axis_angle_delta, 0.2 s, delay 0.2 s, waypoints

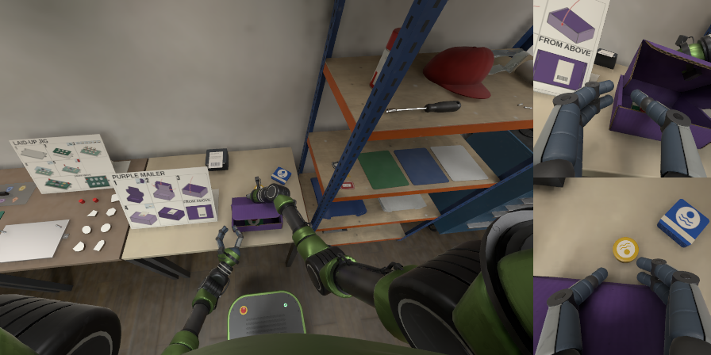R 625 -22 82, 59 2 -81, 15 -99 9, 40, tips 0 -29 146, 12 28 146, -12 28 146. L 434 120 115, 100 -1 -7, 0 -98 20, 23, tips 0 21 145, 12 -20 146, -12 -19 146. Base. Head -6 56. Camera 104 -7 991, 56 -6 -83, -10 -99 0

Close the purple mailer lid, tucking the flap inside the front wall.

right position: 0.0 0.0 0.0; rotation: -0.65 -0.06 -0.75 0.4; gripper: 4.1; thumb: 0.0 0.0 0.0; index: 0.0 0.0 0.0; middle: 0.0 0.0 0.0
left position: -3.1 -3.0 4.7; rotation: 0.65 0.18 -0.74 20.6; gripper: 2.3; thumb: 0.0 -0.1 -0.1; index: 0.0 0.0 0.0; middle: 0.0 -0.1 0.0
base: 0.0 0.0 0.0
head: 0.4 0.1
